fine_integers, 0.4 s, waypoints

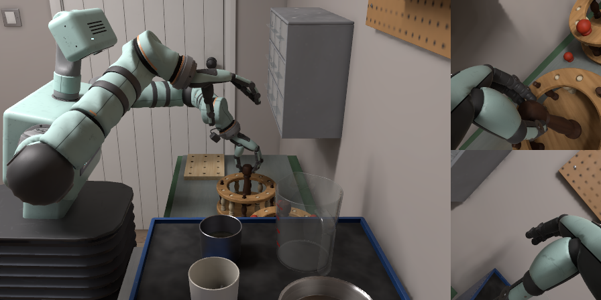R 496 -236 444, 43 8 -90, 88 17 43, 81, tips 13 -10 103, 18 89 104, 3 90 105. L 543 91 157, -1 0 -100, -100 -2 1, 24, tips 14 -20 104, 20 -57 105, 6 -58 105. Base. Camera 484 -1071 710, -1 92 -39, 100 1 0
49556,-23599,44394,17910,21729,4973,8060,1264,-1038,10329,1783,8903,10426,340,8966,10527,54312,9115,15720,22368,-21932,-102,2450,1407,-2032,10424,2009,-5675,10514,552,-5807,10475,0,0,0

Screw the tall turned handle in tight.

49568,-23574,44394,17915,21724,4957,8060,1258,-1031,10331,1785,8896,10429,337,8961,10529,54274,9106,15669,11000,-29404,26,882,1376,-3796,9934,1902,-4827,10239,445,-4828,10189,-9,-2,1
